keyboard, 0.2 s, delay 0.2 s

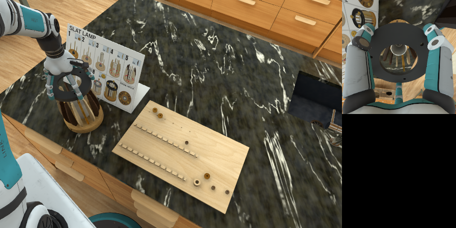R -350 698 593, 0 100 0, -93 0 -38, 158, tips 0 -88 147, 83 -27 147, 51 70 147, -51 71 147, -83 -27 147. Base. Camera 954, 6 83 55, 100 -7 0

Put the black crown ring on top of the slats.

> d1 f8 w1 x15
